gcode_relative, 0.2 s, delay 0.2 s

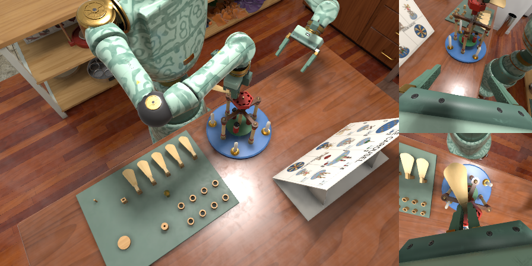R 404 -35 996, 0 1 -100, -26 97 1, 11. L 454 255 945, -6 -77 -63, -100 9 0, 110. Base. Camera 716 -517 1765, -35 33 -88, 75 66 -5

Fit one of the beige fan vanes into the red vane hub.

T1 G91 G1 X-0.6 Y0.4 Z0.3 A-0.2 B-0.4 C0.0 S20.8
